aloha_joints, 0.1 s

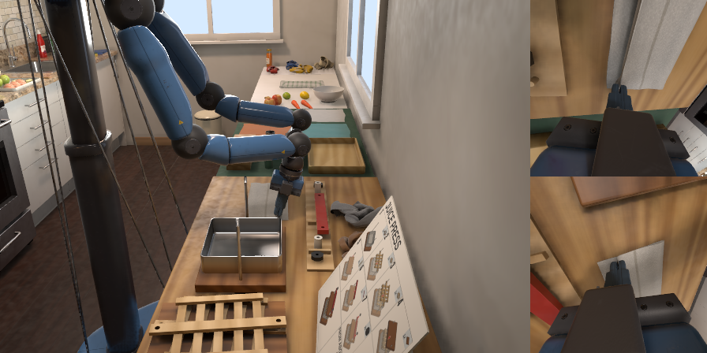R joints -10 12 75 6 -102 112, 439 -130 28, -27 5 -96, -94 20 27, 3. L joints -13 24 57 1 -97 -89, 498 119 28, -27 4 -96, -94 20 28, 2. Torso joints 799. Base. Camera 232 -1426 709, 12 91 -40, 99 -14 -3
[-0.219, 0.423, 0.995, 0.018, -1.698, -1.557, 0.02, -0.177, 0.204, 1.316, 0.098, -1.777, 1.961, 0.03, 0.799, 0.000, 0.000, 0.000]

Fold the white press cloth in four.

[-0.217, 0.429, 0.987, 0.016, -1.696, -1.558, 0.06, -0.176, 0.212, 1.311, 0.096, -1.781, 1.960, 0.05, 0.799, 0.000, 0.000, 0.000]
